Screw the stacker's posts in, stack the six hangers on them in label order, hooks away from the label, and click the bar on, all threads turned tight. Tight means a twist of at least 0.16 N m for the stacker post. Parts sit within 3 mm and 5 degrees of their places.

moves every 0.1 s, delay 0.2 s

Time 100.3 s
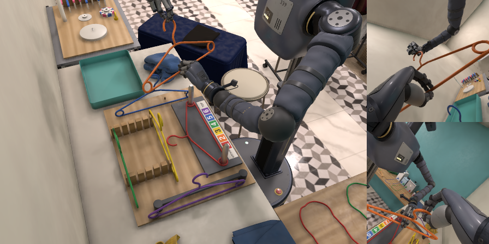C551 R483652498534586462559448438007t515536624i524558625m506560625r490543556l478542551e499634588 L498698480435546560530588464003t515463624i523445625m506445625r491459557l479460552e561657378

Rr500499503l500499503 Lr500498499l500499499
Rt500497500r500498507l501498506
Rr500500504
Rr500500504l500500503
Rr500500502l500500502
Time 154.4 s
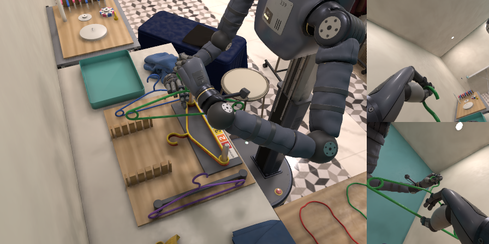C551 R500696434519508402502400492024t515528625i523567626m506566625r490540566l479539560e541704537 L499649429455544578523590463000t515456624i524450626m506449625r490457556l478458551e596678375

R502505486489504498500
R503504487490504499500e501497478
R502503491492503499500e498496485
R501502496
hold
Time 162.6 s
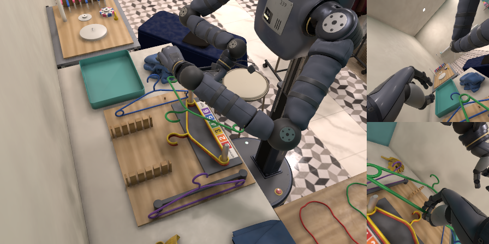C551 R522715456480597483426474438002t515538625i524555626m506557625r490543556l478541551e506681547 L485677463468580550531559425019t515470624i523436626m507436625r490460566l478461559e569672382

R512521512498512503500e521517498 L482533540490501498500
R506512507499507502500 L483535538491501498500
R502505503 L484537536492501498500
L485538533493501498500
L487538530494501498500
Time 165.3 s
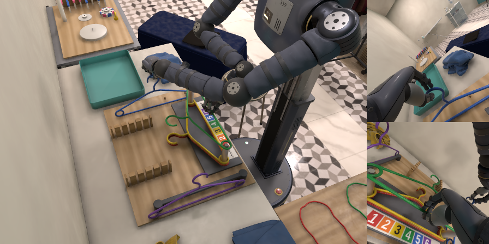C551 R529742465487599498407487466003t516538625i524556626m506557625r490543556l478541551e521694546 L465725504478595524532530410010t515466625i524442626m507441626r490460566l478461559e542672423

R500533500501500495500e504502500 L500500501495499498500t500492498i499505499m500504499r500500499l500500499
R499533500502500495500 L500500502494499497500t501486495i499508497m500507497r500500497l500500497
R499529500502500496500 L500498501494499498500t502483494i498508497m499508497
R500524500501500496500 L500490500496500499500t502485495m499507497r500500497
R500518499501500497500t503515495i497491497m500493497 L500480500r500500497l501499498
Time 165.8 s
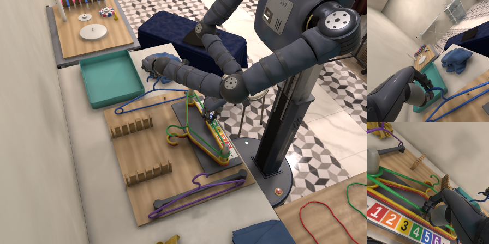C551 R529757465492600500406492466003t516538625i524556626m506557625r490543556l478541551e523696546 L465725504480596518533524409004t515463624i523445625m507444625r490460564l479461558e540668423

R500510499t501505499i499497499m500498499 L500469499t502484494l501499498
Rt500499500i500501500m500501500 L501459500i499508497r500500497l501499498
Rt500498500i501502500m499502500 L500451500r500499497l500500498e490472487
Rt500497500i500503500m500503500 L500447499500499499500
Rt500496500i500504500m500504500 L500449494499495497500r500499498l500500498
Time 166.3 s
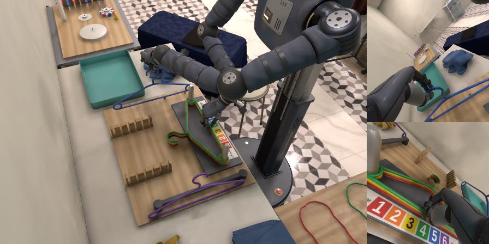C551 R529765464496600502406497466005t516537625i524557626m507557626r490543556l478541551e525697546 L465713504481597515534521408003t515463624i523445625m506445625r490460560l479460554e537661419

R500498500i500502500r500498502l500499501 L500457487497490496500
R500490500t500492499i500507499m500507499r500499504l500499503 L500470479496486494500
R499479499m500505499r500497505l501498506e492495501 L500482475496484493500r499499499l500499499
R494468497498501506500t500495499r500499506e491495498 L500488474496482492500
R489461494496502514500l500500503e493496494 L499489474496482492500
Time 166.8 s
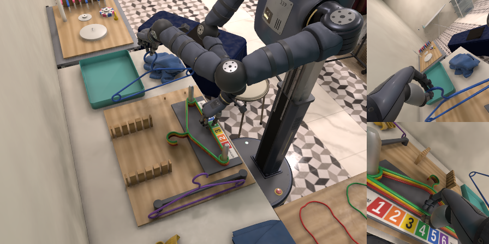C551 R529763465496600501406497466015t515532625i524561626m507563625r490541558l478541552e525697546 L465689498485598509546515413003t515463624i523445625m506445625r491459557l479460552e533645412

R485457492494503520500r500500504l500500503e495498490 L499490474496482493500r500499499l500499500
R482453489493504524500l500500502e495497485 L500490474496482493500
R481453489493505525500e496497483 L500489474495482492500
R480453488493505526500r500500501l500500501e504502488 L499489474495483492500
R479453488493504526500e512508494 L499490474496483492500
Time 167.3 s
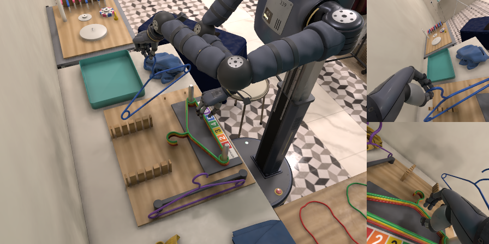C551 R521743461470595494409470471024t515527624i524566625m507567625r490540565l479539558e521694542 L465684484497600499573502432003t515463624i523445625m506445625r490458556l478458551e534636405

R480454489493504526500e516510496 L499489474496482493500
R480456489493504525500e517510497 L499489474495482493500
R481459490493504524500e517509497 L500489474495482492500
R485467491495503519500e514508497 L500490473496483492500
R489477494497502514500e510505497 L499490473496483492500
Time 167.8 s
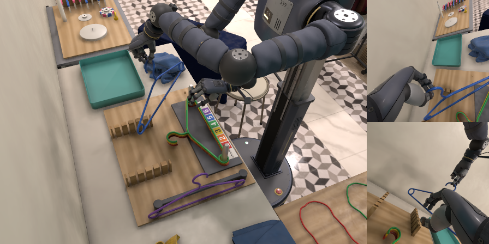C551 R509717455431571487431429484025t515527624i524566625m507567625r490540566l478539559e526697539 L465678470512599493590486460003t515463624i523445625m506445625r490457556l478458551e534629402

R494489497498502508500e506503499 L499490473495482492500
R498496499 L498489474495482493500
L499490475496483493500
L500491477496485493500
L500493481496488495500
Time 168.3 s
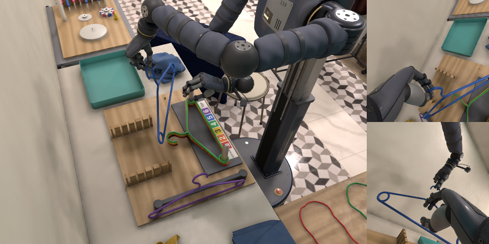C551 R504706452417554486447416491025t515527624i524566625m507567625r490540566l478539559e531700537 L466673455529595492595471493003t515463624i523445625m506445624r490457556l478458551e534622402

L500495487497491496500
L500497493e500493502
hold
hold
R500500500
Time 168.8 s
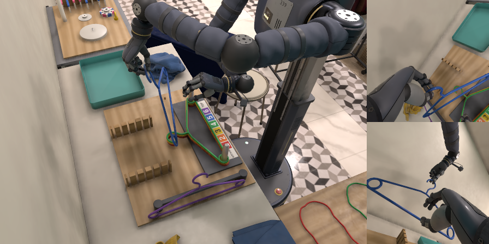C551 R504706452417554486447416491025t515527624i524566625m507567625r490540566l478539559e531700537 L466669446538592494592463513003t515463624i523445625m506445624r490457556l478458551e534619403

hold
hold
hold
R500500500
hold
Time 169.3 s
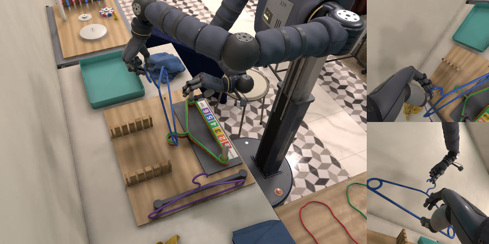C551 R504706452417554486447416491025t515527624i524566625m507567625r490540566l478539559e531700537 L466669446538592494592463513003t515463624i523445625m506445624r490457556l478458551e534618403

hold
R496504498500500501500
R491507497500500503500e505501501
R486510497499501504500e509503502
R484512497499501504500e505502500
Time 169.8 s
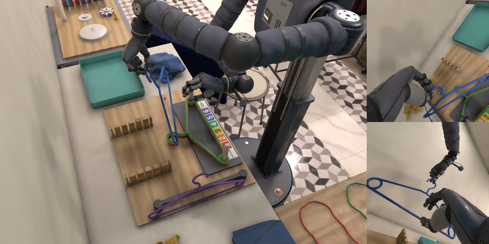C551 R503706452417554486447416491025t515527624i524566625m507567625r490540566l478539559e531700537 L466669446538592494592463513003t515463624i523445625m506445624r490457556l478458551e534618403

R486511497499501504500
R489508497500500503500
R495504498500500502500
hold
hold
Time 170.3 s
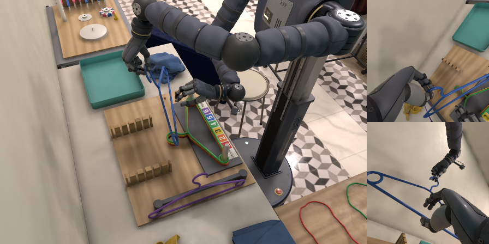C551 R496712450413547487453412493025t515527624i524566625m507567625r490540566l478539559e532701537 L466669447538592494592463513003t515463624i523445625m506445624r490457556l478458551e534618403

hold
hold
R493504500
R487508499 Lt501484494r500499500
R484508499
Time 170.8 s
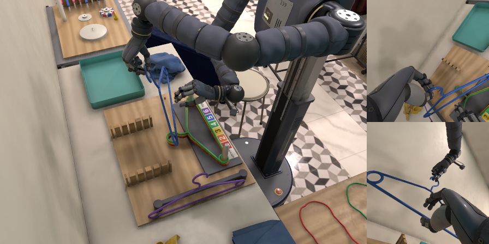C551 R495712450412547487454411493025t515527624i524566625m507567625r490540566l478539559e532701536 L466669446538592494592463513003t515463624i523445625m506445624r490457556l478458551e534618403

R486507498
R491504499
hold
hold
Rt500504500i500497500m500497500
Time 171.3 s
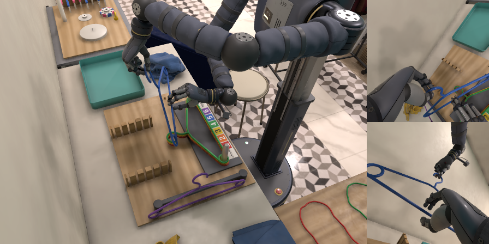C551 R489715449412547487454411493025t515527624i524566625m507567625r490540566l478539559e531700536 L466669446538592494592463513003t515463624i523445625m506445624r490457556l478458551e534618403

Ri500496500m500496500
Rt500504500m500496500
Rt499504500i499496500m500496500
Ri499496500m500496500
Rt500504500i500496500m500496500
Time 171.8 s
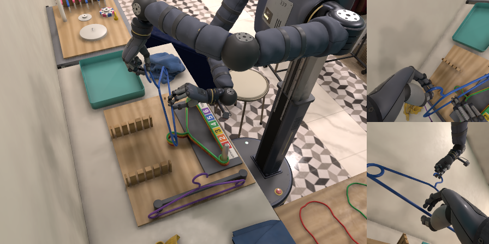C551 R489715449412547487454412493017t516531624i524563625m507563625r490540566l478539559e531700536 L466669446538592494592463513003t515463624i523445625m506445624r490457556l478458551e534618403

Rt500504500i500496500m500496500
Rt500504500i500496500m500496500
Rt500504500i500496500m500495500
Rt500504500i500501500m500501500
Rt501505498i499498499m499498498
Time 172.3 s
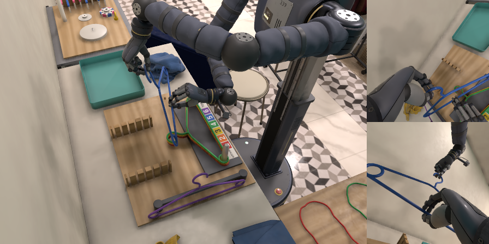C551 R489715449412547487454412493006t515536625i524557626m507557626r490540566l478539559e531700536 L466669447538592494592463513003t515463624i523445625m506445624r490457556l478458551e534618403

Rt501511496i499495498m499494497r500500497l501500498
Rt502515494i498491497m499491496
Rl501500497
Rt501515494r500500497
Ri499492497l501500498
Rr500500497l500500498
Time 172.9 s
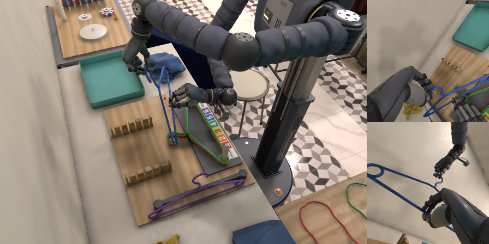C551 R489715449412547487454412493003t515538624i523556625m506557625r491540563l479539557e531700536 L466669446538592494592463513003t515463624i523445625m506445624r490457556l478458551e534618403

Rr500500497l500500498 Lt500488496i499506498m500505498
Lt500496499i500502499m500502499
Rr499501497l500501498 Lt500501500i500499500m500499500
Lt500502500i500498500m500498500
Lt500503500i500496500m500496500
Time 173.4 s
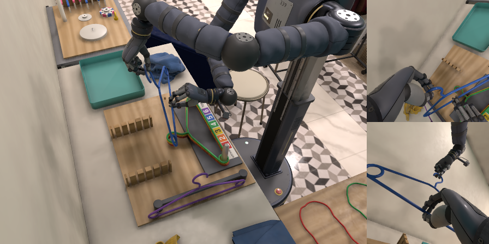C551 R489715449412547487454412493003t515538624i524556625m506556625r491540559l479539554e531700536 L466669446538592494592463513004t515464624i524445625m506445624r490457556l478458551e534618403

Rr500501499l500501499 Lt500504500i500496500m500496500
Li500494500m500495500r500502503l501502502
Lt500503500m500496501r500501503l500501503
Rr500502499l500501499 Lr500502507l501502505
Lr500500504l500501503
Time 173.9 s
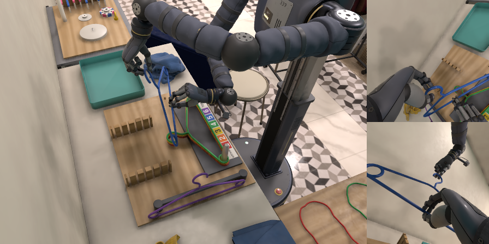C551 R489715449412547487454412493003t515538624i524556625m506556625r490541557l478541552e531700536 L466669446538592494592463513015t515469624i524439625m506439625r490458558l479459552e534618403

Li500499500m500499500r500501503l501502503
Lr500500502l500501503
L500499500
L496492501r500500502
R501500500 L494484500500499500500r500500502l500500501
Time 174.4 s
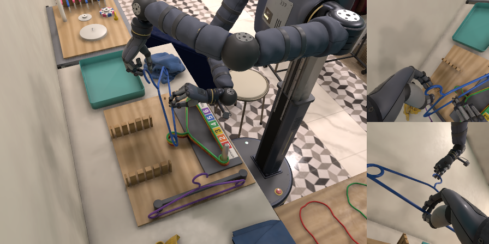C551 R489715449412547487454412493003t515538624i524556625m506556625r490543556l478542551e531700536 L466669446538592494592463513019t515470624i524436625m506436625r490459564l479461558e534618403

R505501502501499497500 L498484493499493501500
R511502505502498493500 L505492484498486503500r500501501
R517503507503497489500 L515507473498479505500
R522504508504496487500 L525520466498474505500
R526505509504496485500e505502516 L530528462497471505500
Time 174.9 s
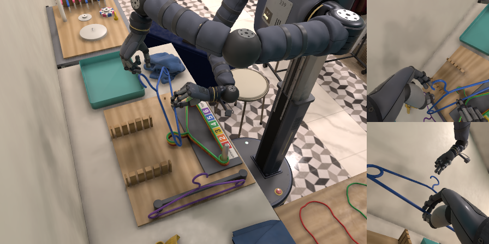C551 R491716450415551487450414491003t515538623i524556625m506557625r490543556l478542551e531700538 L465664444537593496591465523019t515470624i524436625m506436625r490459566l478461559e535615403

R526506511504496483500 L530529462496471506500
R526506512504495482500 L529529463496470506500e522509470
R525506512504495483500e507502514 L528529464497470506500
R526506511504496483500e508500512 L529528464497470505500
R526506510505496483500 L530528463497470505500
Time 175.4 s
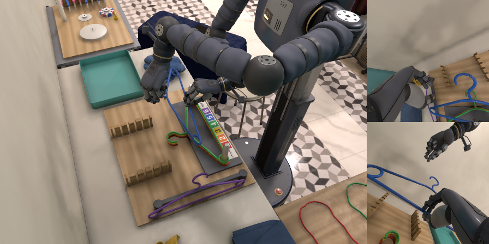C551 R506720456437576485427435479003t515539623i524556625m506557625r490543556l478542551e535702546 L481679423524597508567478571019t515470624i524436625m506436625r490460566l478461559e546620385

R526508510505495483500 L530529462497470506500
R525509510504495483500 L529529463497471506500
R525514511504496484500 L529529464496471505500
R524517510504496485500e506501509 L529529465496471505500
R519518508503497488500 L529528464497472505500
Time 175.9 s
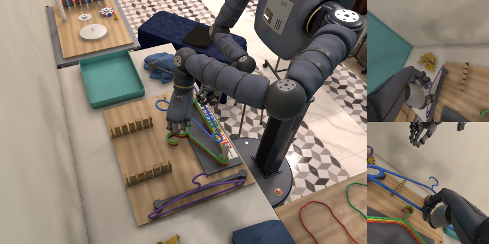C551 R521725461465593488413463468003t515539623i524556625m506557625r490543556l478542551e539703553 L496694404507599512522487597019t515470624i524436625m506436625r490460566l478461559e558628373

R513516505502498492500 L529527464497474505500
R507510502 L529526464497476505500e525512487
Rt501514495i498491497m500491496 L527524467497479504500e523509489
L521519474498484503500e518507492
L514513483499489502500
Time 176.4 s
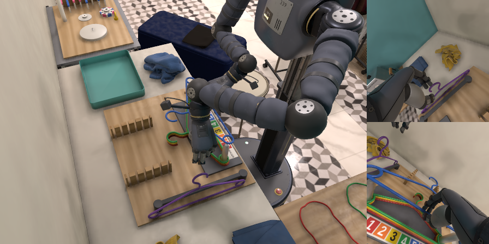C551 R529733465480598491410478464003t515539623i524556625m506557625r490543556l478542551e542703557 L511709384493600506476492597019t515470624i524436625m506436625r490460566l478461559e571636365

L506506492
hold
L500500500500500500500
hold
R500501500 L500501500
R500506501500502499500 L499508501
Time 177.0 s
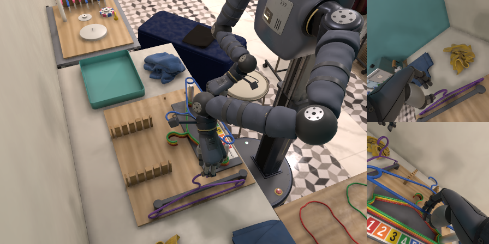C551 R529733465480598491410478464003t515538624i523556625m507557625r490543556l478542551e542703557 L516714378490599504463493593019t515470624i524436625m506436625r490460566l478461559e577639362

R500511501500503498500 L499515502
R500514500 L499519502
R500514500 L498518501
R500515501 L498517501
R500516500 L499514501t500496500i500503500m500504500
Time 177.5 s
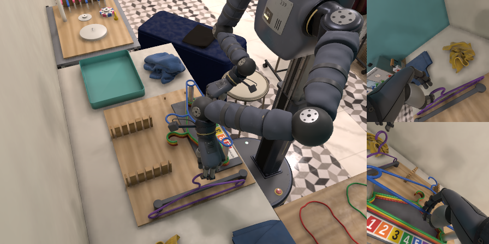C551 R529738465481598491408479466003t515538624i523556625m507557625r490543556l478542551e543703557 L515720378490599504463493593019t515470624i524436625m506436625r490460566l478461559e576642363

R500518500e499500500 L500508501t500495500i500504500m500505500
R500522500e499500499 L500503500m500505500
R499532500501501497500e501501498 Lt500496500i500504500m500504500
R500540500502500495500e503501496 Lt501500500i500500501m500501500
R499538500502500495500e502501496 L500499500501500500500t501495499i499502500m500503499r500500499
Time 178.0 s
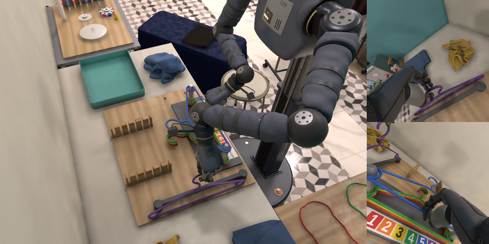C551 R529748465482598492408480466003t515538624i523556625m507557625r490543556l478542551e544704557 L515725379490599504463493593010t515466624i524440625m506441625r490460566l478461559e574645365

R499530501502500496500t501510497i499494498m499493497 L500499500502500501500t501488496i499505498m499506497r500500497l501499498
R500516501t500503499i500498499m500498499 L501500499503500501500t502483494i499508497m499509496l501499497
R501505500t500499500i500501500m500501500 L501498499503500501500r500500497
Rt500498500i500502500m500502500 L500491500t501486495r500500497l501500498
Rt500497500i500503500m500503500 L500481501r500500497l500500498e503489496
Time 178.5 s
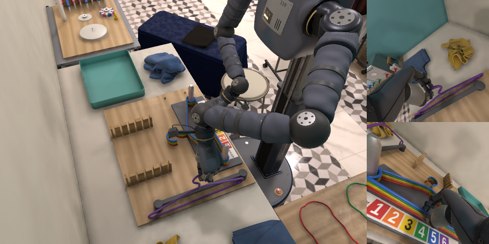C551 R529763465488599495407487466004t515537624i524557625m507557626r490543556l478542551e545704555 L515725378489599507463490592004t515462624i523443625m506443625r490460563l479460557e575644364

Rt500496500i500504500m500504500 L500471501r500500497l500500498e503484495
R499498500t500496500i500504500m500504500r500498502l500499502 L500462500r500500497l500500498e506483494
R500489500t500494500i500507500m500506500r500499504 L500454500e506479494
R499478500499499501500t500495501i500505500m499505500r500497505l501498505 L499450502501501500500r500499498l500499498
R493469500496495505500r500499506l501499503 L492455511503506500500
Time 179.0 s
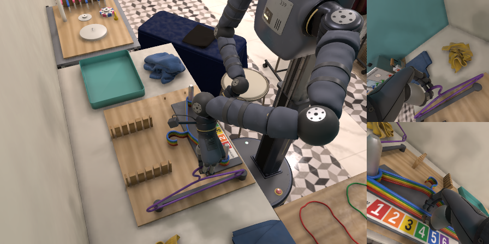C551 R529763465488599495407487466014t514533624i524562625m507562626r490542557l478541552e545704555 L515711378488599508463489592003t515462624i524443625m506444625r491460559l479460554e578639362

R485463500492490509500t501498500l501498504e482490520 L484463520506511499500
R479458500488486513500r500500504l501498503e475484527 L479473526509514499500r499499499l500499499
R475455500486483516500e472479531 L476480529510515499500
R473454499485482518500r500500502l500500502e473476532 L476483530510516499500
R473454498485482518500e474474531 L476483530510516500500r500499499
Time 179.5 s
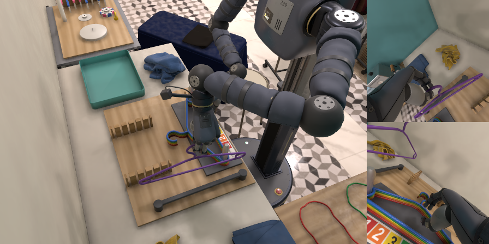C551 R521744464476595479417468455023t515528624i524566625m506567626r490540564l479538558e538700563 L508691387491598519479479595003t515462624i524443625m506444625r490459557l478459552e576630362

R472454498485482518500e476472530 L477483529511516500500
R472455498484482518500e479471528 L477483528511516500500
R473457499485482518500 L477484529510516499500
R474460499486483516500 L476484530510516499500
R479468499489487513500 L476484530510516500500
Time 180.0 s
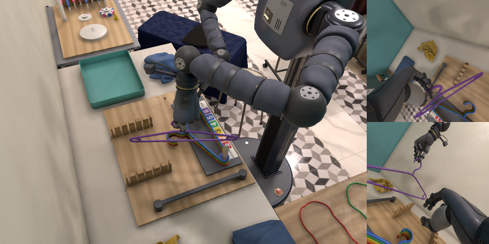C551 R506718461460573444451432446023t515528624i524566625m506567626r490540566l479539559e525686579 L496682404501592538506462592003t515462624i524443625m506444625r490458556l478459551e567627366

R486478499492491509500 L477484529510516500500
R493489499496495505500 L478484527510516500500e481494516
L479485525509514500500
L484488520507511500500
L489493515505508500500
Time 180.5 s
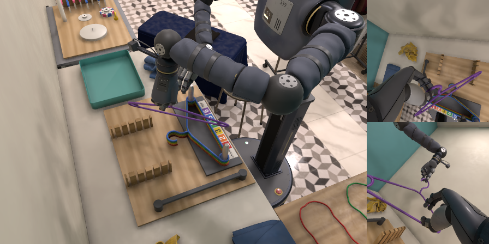C551 R498706460461557428473418450023t515528624i524566625m506567626r490540566l479539559e520678585 L485674418514585551529447580003t515462624i524443625m506444625r490458556l478459551e556625374

L494496508
hold
hold
R501499500
hold
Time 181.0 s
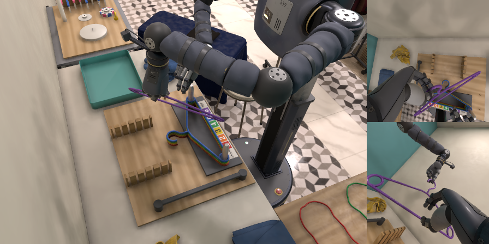C551 R498705460461556427473417450023t515528624i524566625m506567626r490540566l479539559e520678585 L480670425521581555538441571003t515462624i524443625m506444625r490458556l478459551e551625379

hold
hold
hold
hold
R496504496499499500500
